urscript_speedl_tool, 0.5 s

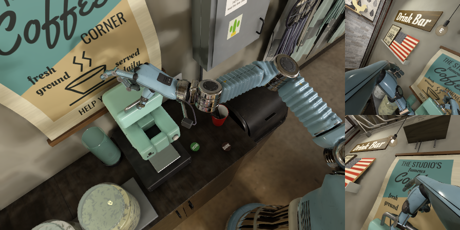R -195 579 385, -75 66 -3, -63 -70 33, 73, tips 17 23 126, 16 155 127, 7 69 82, -10 63 72, -21 61 63. L -4 447 -79, -8 37 93, 99 -7 12, 108, tips 16 -23 126, 25 -155 127, 7 -155 127, -11 -156 122, -28 -156 103. Camera 1190, -8 88 46, 100 9 0

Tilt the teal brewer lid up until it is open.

speedl(in_tool([-0.024, 0.040, 0.008, 0.05, 0.01, 0.02]), a=5) # right
rq_move(84) # right
set_thumb([0.000, 0.000, 0.000]) # right
set_index([0.000, 0.000, 0.000]) # right
set_middle([0.000, 0.000, 0.000]) # right
set_ring([0.000, 0.000, 0.000]) # right
set_little([0.000, 0.000, 0.000]) # right
speedl(in_tool([-0.001, 0.001, -0.001, 0.00, 0.00, 0.00]), a=5) # left
rq_move(0) # left
set_thumb([0.000, 0.000, 0.000]) # left
set_index([0.000, 0.000, 0.000]) # left
set_middle([0.000, 0.000, 0.000]) # left
set_ring([0.000, 0.000, 0.000]) # left
set_little([0.000, 0.000, 0.000]) # left
